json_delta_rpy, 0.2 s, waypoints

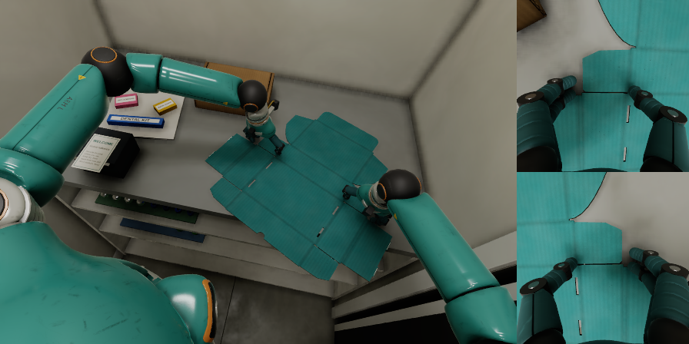R 620 -144 25, 32 10 -94, 8 -99 -7, 74, tips 0 -46 146, 12 45 147, -12 45 147. L 601 186 24, 30 -6 -95, 3 -100 7, 76, tips 0 46 145, 12 -45 146, -12 -48 147. Base. Camera 156 -113 667, 45 32 -83, 66 -75 7

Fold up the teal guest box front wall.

{"right": {"position": {"x": -14.8, "y": -3.6, "z": -3.0}, "rotation": {"roll": 0.3, "pitch": 0.7, "yaw": -2.5}, "thumb": {"thumb_x": 0.0, "thumb_y": 0.5, "thumb_z": -0.3}, "index": {"index_x": 0.0, "index_y": 0.5, "index_z": 0.5}, "middle": {"middle_x": 0.0, "middle_y": 0.8, "middle_z": 0.3}}, "left": {"position": {"x": -0.3, "y": -2.5, "z": -3.0}, "rotation": {"roll": -0.7, "pitch": 0.3, "yaw": -2.5}, "thumb": {"thumb_x": 0.0, "thumb_y": 0.2, "thumb_z": 0.0}, "index": {"index_x": 0.0, "index_y": -0.4, "index_z": 0.0}, "middle": {"middle_x": 0.0, "middle_y": 2.0, "middle_z": 1.0}}, "base": {"forward": -0.1, "left": 0.1, "turn_left": 0.0}}
